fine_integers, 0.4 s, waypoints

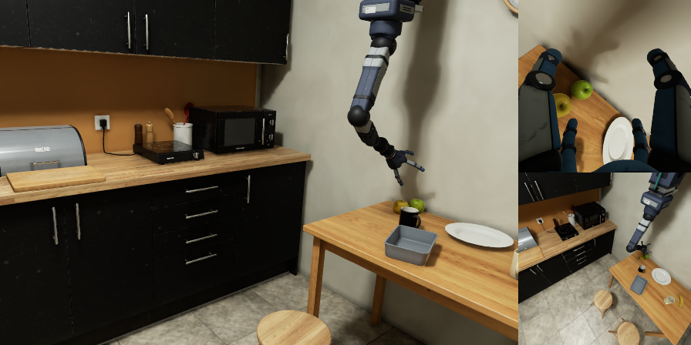R 269 -42 987, 84 -13 -53, -5 -99 16, 150, tips 0 -86 147, 86 0 147, 0 86 147, -86 0 147. Base. Camera -1573 -1054 1431, 63 74 -25, 77 -64 5
26922,-4221,98700,26145,498,14186,15010,0,-8582,14668,8561,1,14675,-1,8563,14674,-8561,0,14675,0,0,0

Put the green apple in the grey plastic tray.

26876,-4284,98693,26143,500,14178,15010,0,-8580,14669,8560,1,14675,-1,8560,14675,-8560,1,14675,1120,3256,-3
